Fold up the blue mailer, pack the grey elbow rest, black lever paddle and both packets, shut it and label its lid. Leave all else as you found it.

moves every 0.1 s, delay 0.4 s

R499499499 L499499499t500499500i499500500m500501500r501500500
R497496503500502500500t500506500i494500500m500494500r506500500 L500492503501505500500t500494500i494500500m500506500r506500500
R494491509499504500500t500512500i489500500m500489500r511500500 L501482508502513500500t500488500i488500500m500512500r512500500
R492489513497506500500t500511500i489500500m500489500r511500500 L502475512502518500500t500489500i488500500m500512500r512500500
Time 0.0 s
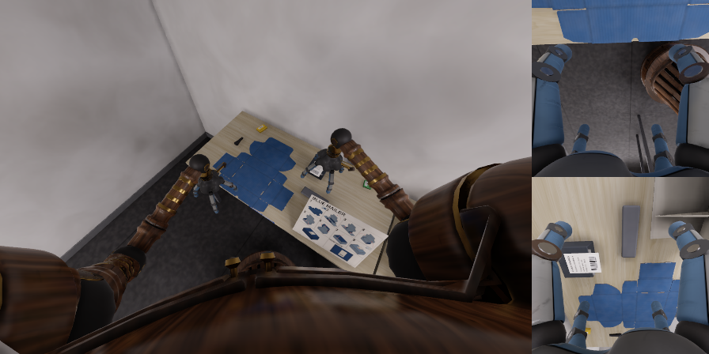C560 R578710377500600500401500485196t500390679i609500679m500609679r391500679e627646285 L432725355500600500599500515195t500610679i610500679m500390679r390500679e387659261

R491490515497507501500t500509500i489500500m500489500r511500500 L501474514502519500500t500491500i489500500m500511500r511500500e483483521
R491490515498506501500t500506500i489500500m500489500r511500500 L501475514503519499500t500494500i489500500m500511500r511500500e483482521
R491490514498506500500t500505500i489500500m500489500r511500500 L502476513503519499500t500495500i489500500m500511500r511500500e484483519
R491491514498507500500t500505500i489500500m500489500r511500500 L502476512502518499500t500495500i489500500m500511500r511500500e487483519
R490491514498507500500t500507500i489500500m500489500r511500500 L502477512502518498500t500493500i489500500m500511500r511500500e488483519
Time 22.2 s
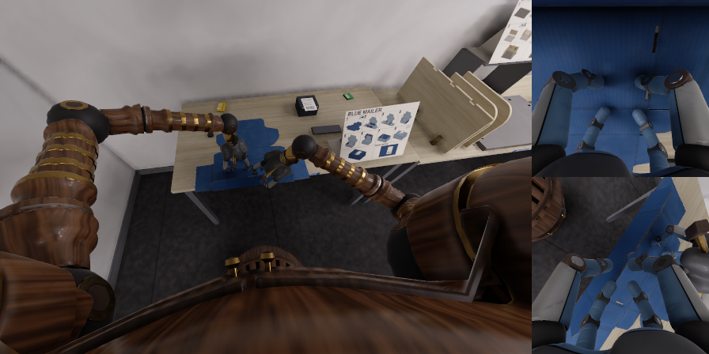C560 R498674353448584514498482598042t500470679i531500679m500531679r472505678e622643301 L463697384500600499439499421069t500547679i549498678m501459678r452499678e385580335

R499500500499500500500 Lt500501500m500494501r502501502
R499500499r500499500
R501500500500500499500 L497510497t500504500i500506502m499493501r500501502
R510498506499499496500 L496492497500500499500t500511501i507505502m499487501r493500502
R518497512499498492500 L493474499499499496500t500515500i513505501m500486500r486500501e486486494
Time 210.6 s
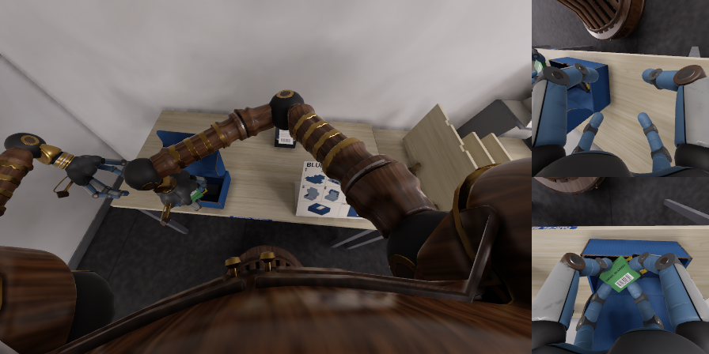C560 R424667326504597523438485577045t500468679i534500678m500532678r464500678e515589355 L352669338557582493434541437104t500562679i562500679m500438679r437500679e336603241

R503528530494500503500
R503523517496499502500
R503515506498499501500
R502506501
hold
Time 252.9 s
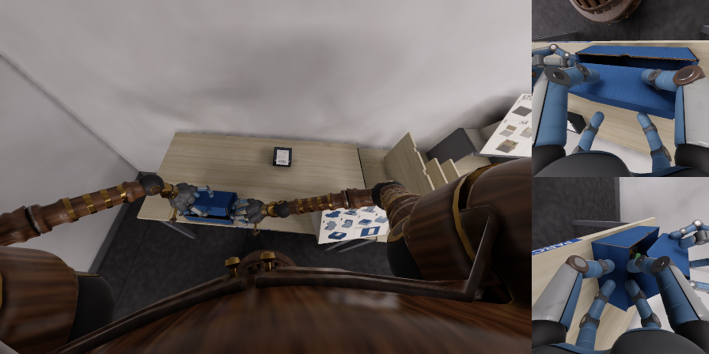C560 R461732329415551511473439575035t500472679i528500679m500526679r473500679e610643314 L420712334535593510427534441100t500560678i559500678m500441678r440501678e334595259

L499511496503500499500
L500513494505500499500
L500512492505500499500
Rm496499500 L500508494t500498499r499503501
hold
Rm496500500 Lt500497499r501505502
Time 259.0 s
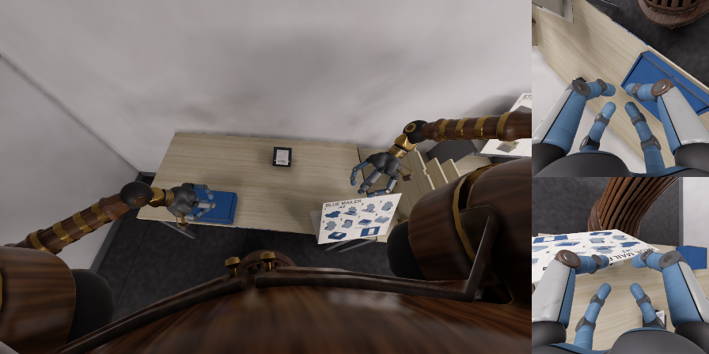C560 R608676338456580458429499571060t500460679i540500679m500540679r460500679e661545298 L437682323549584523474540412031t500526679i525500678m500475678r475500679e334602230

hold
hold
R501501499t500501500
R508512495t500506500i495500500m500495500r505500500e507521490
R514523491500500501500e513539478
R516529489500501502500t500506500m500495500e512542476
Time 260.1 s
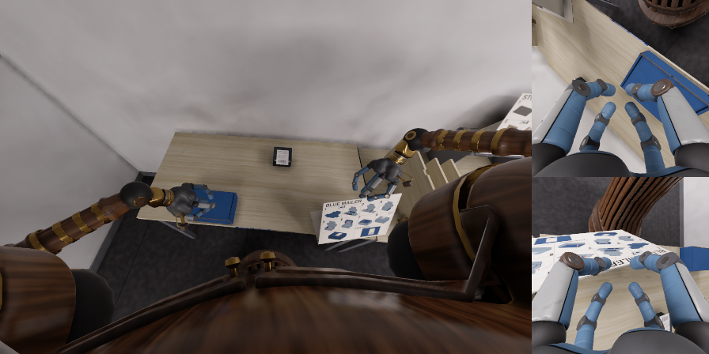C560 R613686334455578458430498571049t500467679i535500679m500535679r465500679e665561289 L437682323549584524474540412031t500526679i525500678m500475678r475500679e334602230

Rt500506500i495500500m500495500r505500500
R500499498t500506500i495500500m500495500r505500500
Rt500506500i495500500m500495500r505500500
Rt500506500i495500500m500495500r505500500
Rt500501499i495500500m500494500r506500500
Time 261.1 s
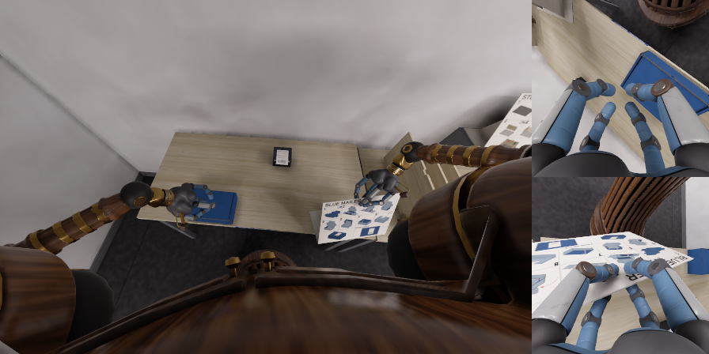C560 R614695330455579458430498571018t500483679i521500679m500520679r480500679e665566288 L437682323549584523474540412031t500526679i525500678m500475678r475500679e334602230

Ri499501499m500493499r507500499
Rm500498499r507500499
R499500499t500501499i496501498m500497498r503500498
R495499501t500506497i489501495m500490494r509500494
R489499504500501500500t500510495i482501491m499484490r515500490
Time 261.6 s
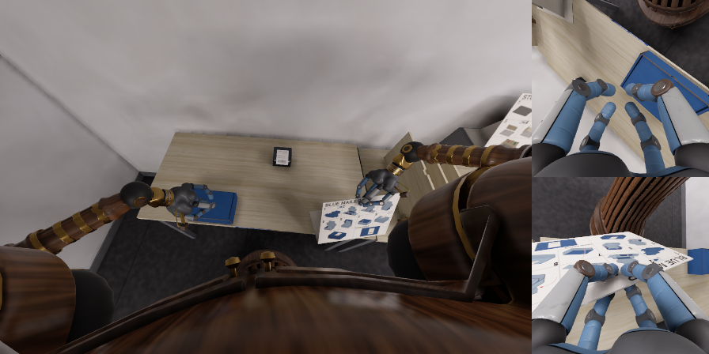C560 R614695330455579458430498571012t500482679i515499680m500513680r487500680e665566288 L437682323549584523474540412031t500526679i525500678m500475678r475500679e334602230

R484499507500502500500t500512494i480501489m500481488r519500488
R480499508500503500500t500509495r519501488
R477499510501503500500i482503489r518501488
R475499511501504500500
R475499512500504500500
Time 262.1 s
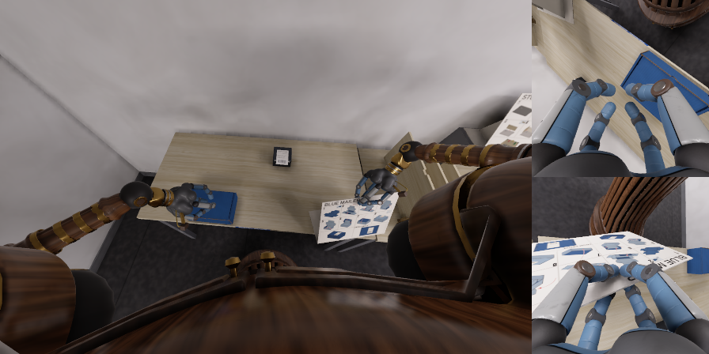C560 R612695331455579458430498571007t500485678i513498679m500511679r489500679e665566290 L437682323549584523474540412031t500526679i525500678m500475678r475500679e334602231

R475499512500504500500i483504490e495507512
R474499512500503500500e495508511
R475499511500503500500e495507511
R477499510501504501500e495505511
R479499509501503501500
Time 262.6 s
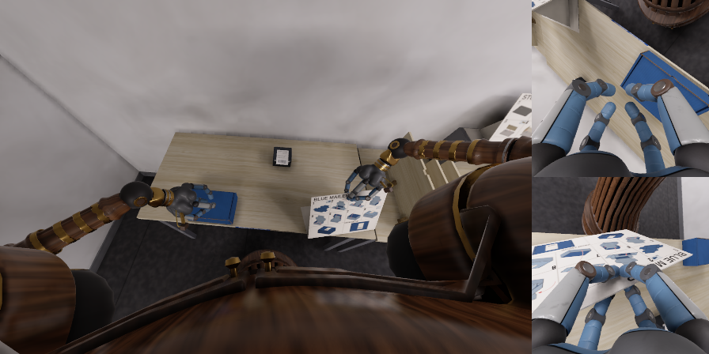C560 R599695338452579461435498576005t500486677i512498678m500510678r489500679e662568297 L437682323549584523474540412031t500526679i525500678m500475678r475500679e334602230

R484499507500503500500
R488499505
R493499502t499507496i483505489
hold
hold
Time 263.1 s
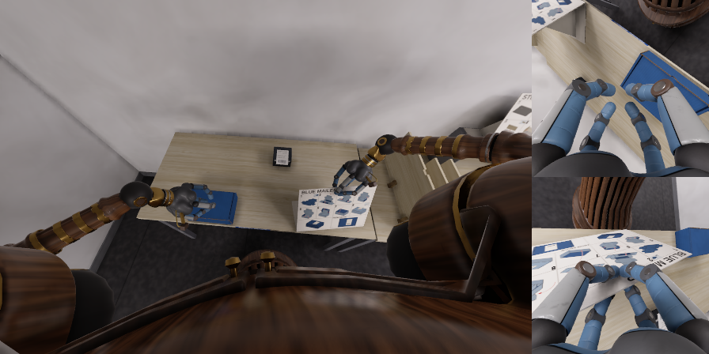C560 R587695344450579464439498579005t500486677i512498678m500510678r489500679e660569302 L437682323549584523474540412031t500526679i525500678m500475678r475500679e334602230

hold
Rt500503498i491503495m500491495r510500495
Rt500500501i500500501m500499500r501500500
Rt500499500i501500500m500501500r499500500
Rt500499500i501500500m500501500r499500500
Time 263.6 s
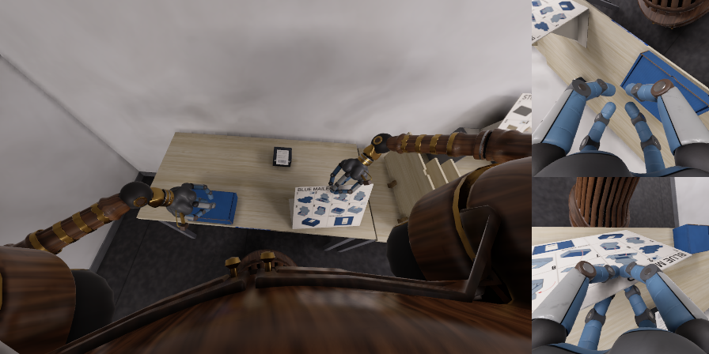C560 R584695345449579464440498580005t500486677i512498678m500511678r489500679e659570304 L438682323549584523474540412031t500526679i525500678m500475678r475500679e334602230

Rt500498499i502501499m500502499r498500499
Rt500497499i503501499m500502499r498500499
Rt500489500i512502499m500511499r487500499
Rt500488501i515502500m501513500r484500499
Rt500492502i511501501r488500500
Rt500498501r495500501
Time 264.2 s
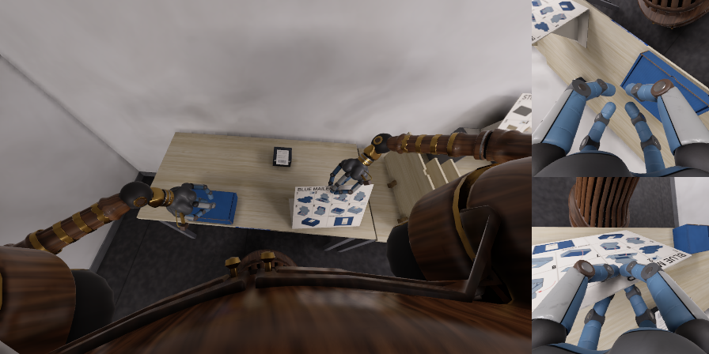C560 R584695345449579464440498580010t500483677i514498678m499513679r486500679e659570304 L438682323549584523474540412031t500526679i525500678m500475678r475500679e334602230

R500494502m500503501
R500486506
R498480509
R497477510
R492474509e498486505
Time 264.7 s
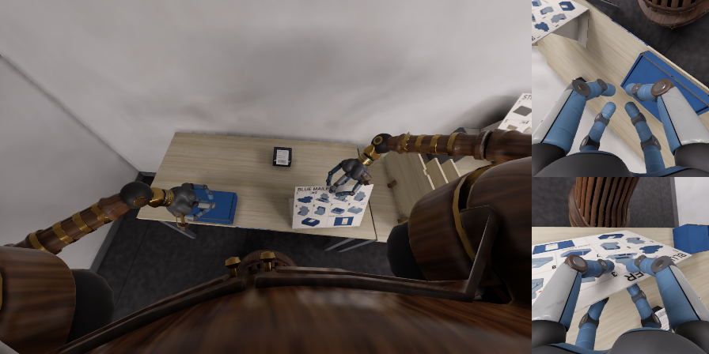C560 R584694346449579464440498580034t500473678i527499679m500526679r472500679e659569304 L438682323549584523474540412031t500526679i525500678m500475678r475500679e334602230

R485473507e498485504
R481472504e497484506
R478471503e496484507
R483478502
R491490500
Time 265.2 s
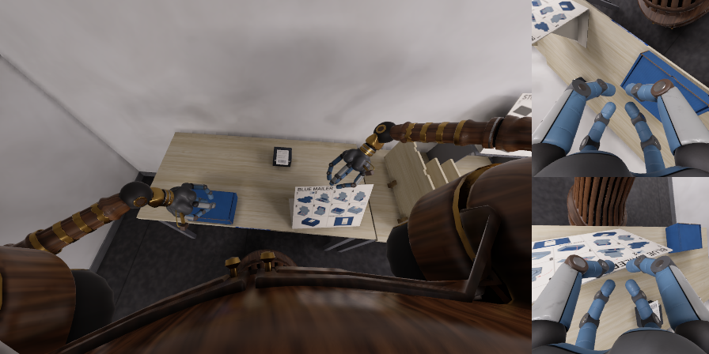C560 R580682351450579465441498580035t500473678i527499679m500527679r473500679e658561306 L438682323549584523474540412031t500526679i525500678m500475678r475500679e334602230

hold
hold
hold
hold
B499501500
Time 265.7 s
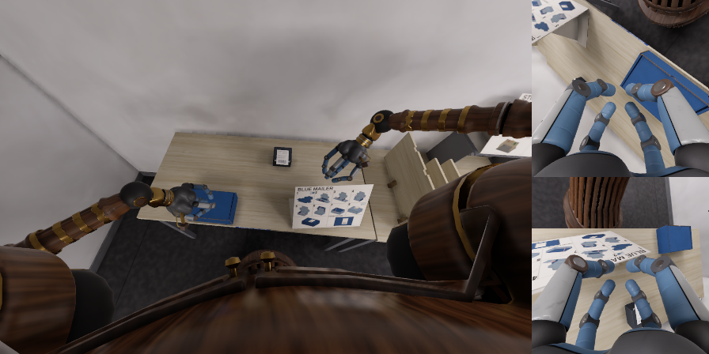C560 R574673352450579464440498580035t500473678i527499679m500527679r473500679e657555308 L438682323550584524474540412031t500526679i525500678m500475678r475500679e335602230

B494505495
B484513486
R499498496 B473522476
B464529469
B458535464
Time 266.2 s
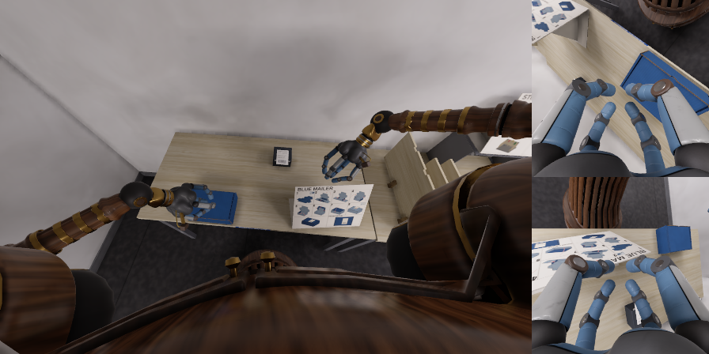C560 R574673352449578464440498580035t500473678i527499679m500527679r473500679e657556308 L437682323549584523474540412031t500526679i525500678m500475678r475500679e334602230

B455538461
B456538460
B459535463
B465530468
R500501502500500500500 B473522476
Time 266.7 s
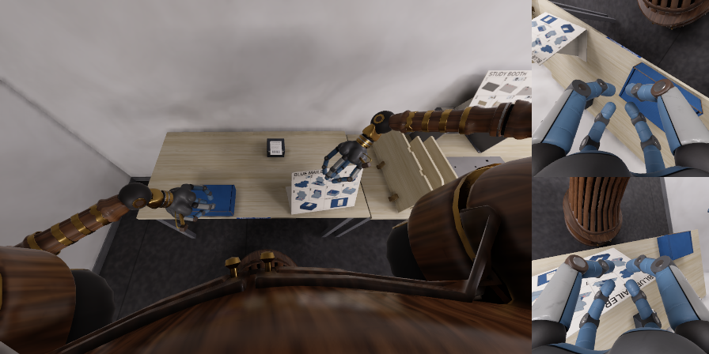C560 R573673352449579465440498580035t500473678i527499679m500527679r473500679e657556308 L437682322549584524474540412031t500526679i525500678m500475678r475500679e334602230

B484514485
B494505494
hold
hold
hold
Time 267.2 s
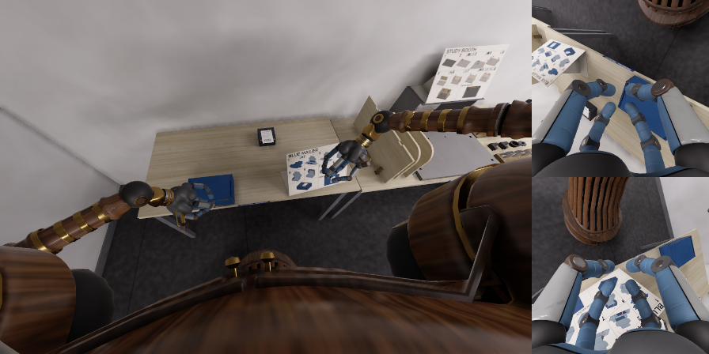C560 R574673353449579465441497580035t500473678i527499679m500527679r473500679e658556310 L438682324550583524474540412031t500526679i525500678m500475678r475500679e335602233

hold
hold
hold
hold
hold
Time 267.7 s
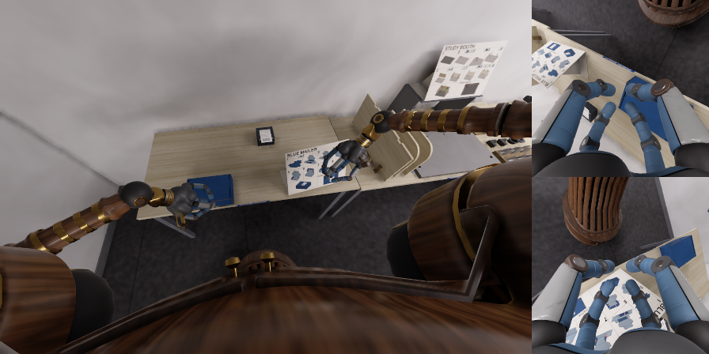C561 R573674352449578464440498580035t500473678i527499679m500527679r473500679e657556307 L437683322549584523474540412031t500526679i525500678m500475678r475500679e334602229

hold
R500500499 L500500499
R500504498e500505501 L500504498e500505501
R500510498e499512501 L500511498e500512501
R500517498e499519502 L500518499e500518502
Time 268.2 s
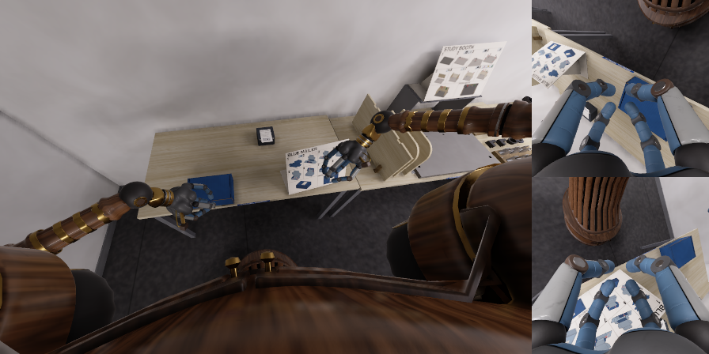C560 R574673352449579465441498580035t500473678i527499679m500527679r473500679e657556308 L438682323549584523474540412031t500526679i525500678m500475678r475500679e335602230

R500523499e499523503 L499523499e501522502
R499524499e499524503 L499523499e500523501
R499523499e499524502 L500523499e500523502
R500522499e499523501 L500522499e500522502
R500519499e499522501 L499520499e500521502
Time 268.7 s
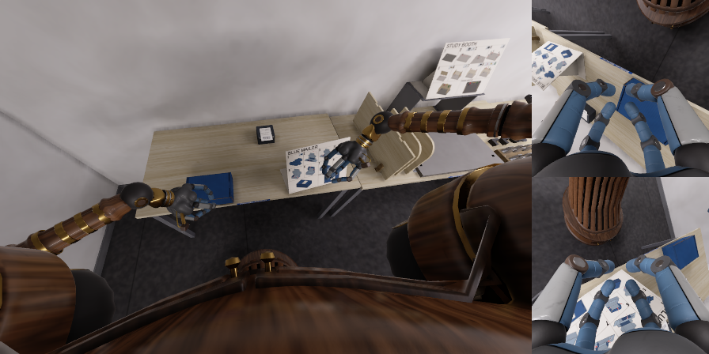C560 R574674352449579465440498580035t500473678i527499679m500527679r473500679e657555308 L438683323550584523474540412031t500526679i525500678m500475678r475500679e335602230

R500519499e499522501 L499520499e500521502
R500520498e499522501 L500520499e500521502
R499519499e499521502 L500519499e500520502
R499516499e499518501 L500516499e499518502
R500510499e500514500 L500511499e499515502
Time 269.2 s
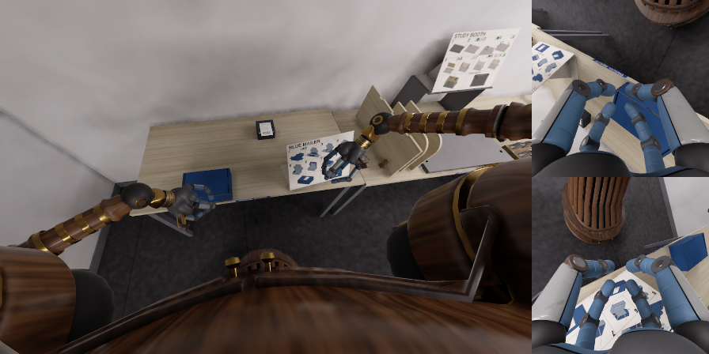C560 R574675352449579465440498580035t500473678i527499679m500527679r473500679e657556308 L437684323550584524474540412031t500526679i525500678m500475678r475500679e335602230

R500503499
hold
hold
hold
R500500499
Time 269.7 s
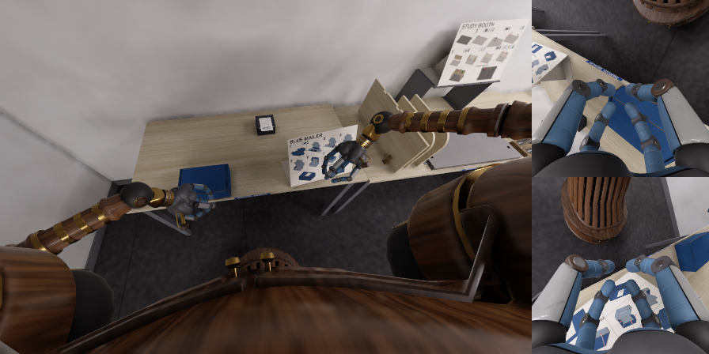C560 R574673352449579465441498580035t500473678i527499679m500527679r473500679e657556308 L438683323549584524474540412031t500526679i525500678m500475678r475500679e335602230

L502499505499498498500
L508498523497494493500
L513497540496490489500
L516496548495488487500
L516496548495488487500
L516496546495488487500
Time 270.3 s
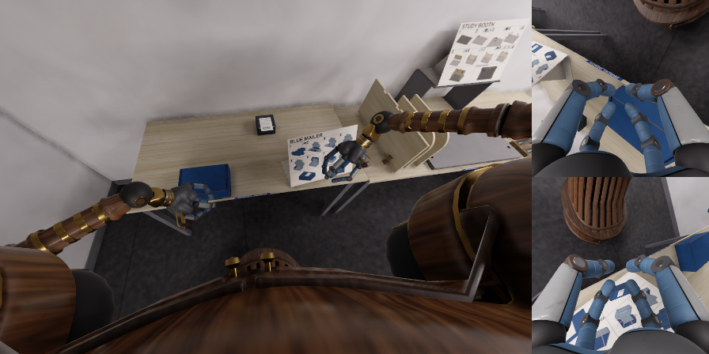C560 R574673352449579465440498580035t500473678i527499679m500527679r473500679e657556308 L438682324550583524476540412031t500526679i525500678m500475678r475500679e335603231

L516497544495487487500
L517498542495487487500e518527523
L517500540495487487500e519526521
L517501538495487487500e521527518
L518502536496487486500e523527515
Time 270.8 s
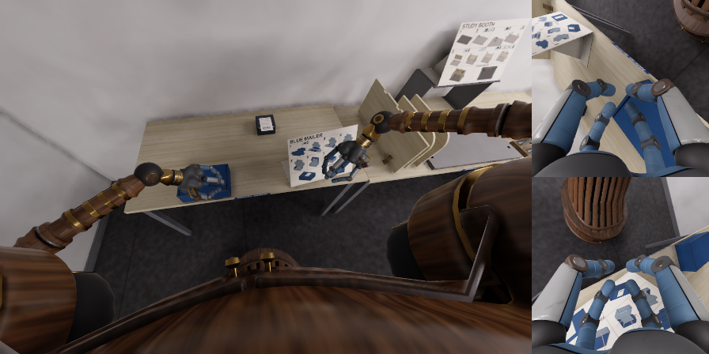C560 R574673352449579465440498580035t500473678i527499679m500527679r473500679e657556307 L447680348563573527503532405032t500526679i525500678m500475678r475500679e341617245

L518504533496487487500e525528512
L518505531495487487500e526527511
L519507528495487487500e527527509
L519508526496487487500e528526507
L519509524496487487500
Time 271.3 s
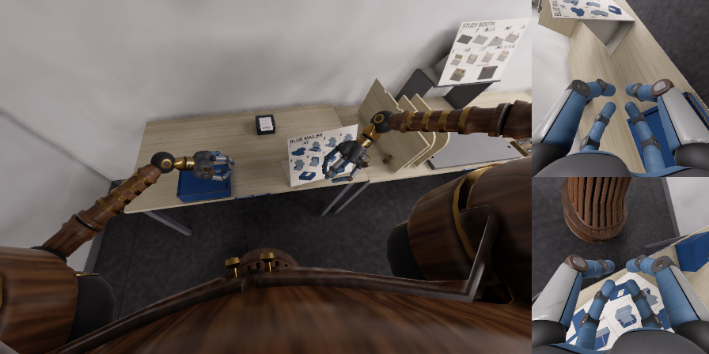C560 R574673352449579465441498580035t500473678i527499679m500527679r473500679e657556307 L458680373573558537534515407032t500526679i525500678m500475678r475500679e355633258

L519509524495487487500
L520509523495487487500
L520510523495487487500
L520510523495487487500
L519509523495487487500
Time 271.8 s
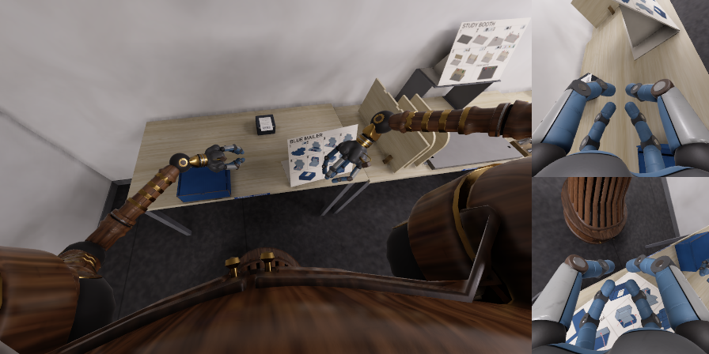C560 R574673352449579465440498580035t500473678i527499679m500527679r473500679e657556307 L469684389576543549556494417032t500526679i525500678m500475678r475500679e370647262

L519509523495487487500e533517507
L520509523495486487500e533515508
L520509523495486487500
L520509522495487487500
L520509522495487487500
